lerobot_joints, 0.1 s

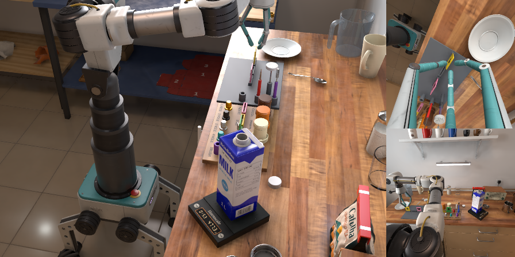R joints 103 -1 -87 91 99 -93 91, 508 193 1000, 0 0 -100, 100 1 0, 22, tips 0 -17 199, 15 9 199, -15 9 199. Torso joints 316. Base. Camera 582 -1231 1770, -16 76 -63, 98 21 0
{"j1.pos": 103.2, "j2.pos": -0.7, "j3.pos": -87.0, "j4.pos": 90.7, "j5.pos": 99.5, "j6.pos": -92.6, "j7.pos": 91.3, "grip.pos": 13, "thumb_x.pos": 0.0, "thumb_y.pos": -17.1, "thumb_z.pos": 199.3, "index_x.pos": 15.3, "index_y.pos": 8.7, "index_z.pos": 199.4, "middle_x.pos": -15.2, "middle_y.pos": 8.8, "middle_z.pos": 199.3, "t1.pos": 316.1, "forward.pos": 0.0, "left.pos": 0.0, "turn_left.pos": 0.0}

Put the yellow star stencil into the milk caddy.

{"j1.pos": 103.1, "j2.pos": -0.7, "j3.pos": -87.1, "j4.pos": 90.7, "j5.pos": 99.4, "j6.pos": -92.5, "j7.pos": 91.4, "grip.pos": 13, "thumb_x.pos": 0.0, "thumb_y.pos": -17.1, "thumb_z.pos": 199.3, "index_x.pos": 15.4, "index_y.pos": 8.7, "index_z.pos": 199.3, "middle_x.pos": -15.3, "middle_y.pos": 8.8, "middle_z.pos": 199.3, "t1.pos": 316.1, "forward.pos": 0.0, "left.pos": -0.1, "turn_left.pos": 0.0}
